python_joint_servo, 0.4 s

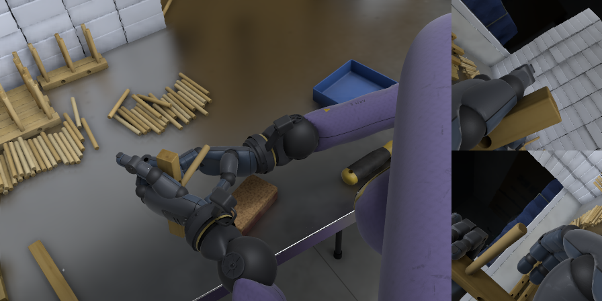R joints 9 38 -29 106 -37 13 158, 476 -139 912, 16 99 -1, 99 -16 6, 38, tips 17 15 106, 26 68 106, 7 68 106. L joints 31 1 -56 97 -38 -30 157, 507 -138 1002, 31 -94 16, -95 -29 14, 0, tips 59 -81 66, 26 -23 62, 7 -23 62. Torso joints 329. Camera 247 283 1515, 25 -63 -74, -96 -27 -10
right.servo_j([0.157, 0.665, -0.506, 1.842, -0.644, 0.219, 2.758])
right.gripper.move(0.038)
right.move_thumb(0.017, 0.015, 0.106)
right.move_index(0.026, 0.068, 0.106)
right.move_middle(0.007, 0.068, 0.106)
left.servo_j([0.548, 0.017, -0.979, 1.686, -0.668, -0.528, 2.747])
left.gripper.move(0.000)
left.move_thumb(0.059, -0.081, 0.066)
left.move_index(0.026, -0.023, 0.062)
left.move_middle(0.007, -0.023, 0.062)
torso.move(0.329)

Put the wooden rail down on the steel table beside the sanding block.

right.servo_j([0.206, 0.568, -0.572, 1.800, -0.514, 0.197, 2.598])
right.gripper.move(0.041)
right.move_thumb(0.017, 0.012, 0.106)
right.move_index(0.026, 0.068, 0.107)
left.move_thumb(0.059, -0.081, 0.068)
left.move_index(0.026, -0.025, 0.052)
left.move_middle(0.007, -0.025, 0.052)
